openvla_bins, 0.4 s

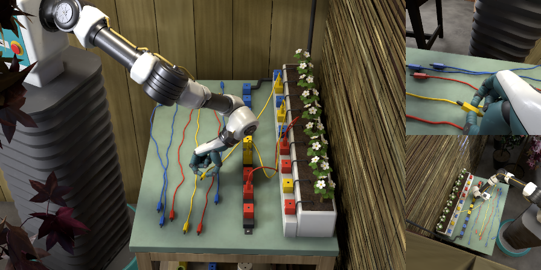R 1 132 1690, -11 96 27, -95 -18 27, 1, tips 18 33 107, 18 55 109, 7 44 66, -10 41 59, -21 41 53. Base. Camera 1242, -4 -76 -65

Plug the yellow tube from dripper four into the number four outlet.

128 127 129 127 130 128 0 128 128 128 128 128 127 128 129 126 127 128 127 128 128 127 128 128 128
